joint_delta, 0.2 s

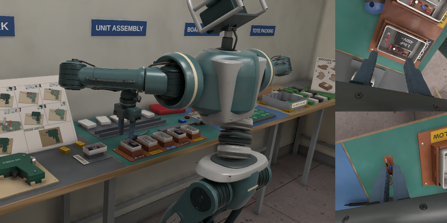R joints 94 85 -117 133 -105 71 -130, 296 -325 68, 1 3 -100, 1 100 3, 8. L joints 89 48 -106 126 -102 77 -1, 345 167 83, 1 0 -100, -98 -17 -1, 46. Torso joints 380. Base. Camera -704 987 618, 67 -67 -30, -68 -73 9

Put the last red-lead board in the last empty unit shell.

R504470519518524500536497 L497547512470512503584505
